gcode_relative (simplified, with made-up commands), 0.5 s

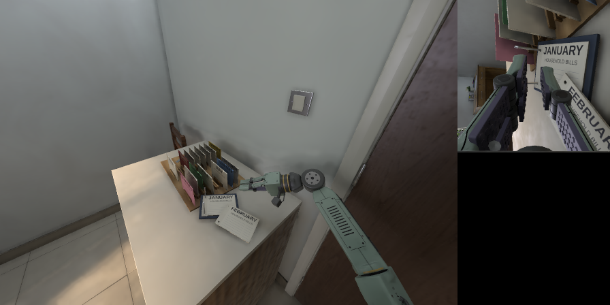R 715 44 121, 13 91 -39, 25 -41 -88, 14. Base. Camera 245 18 553, 85 17 -50, 20 -98 0

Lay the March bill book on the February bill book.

G91 G1 X88.6 Y60.0 Z45.8 A-13.9 B-15.1 C4.5 S14.0
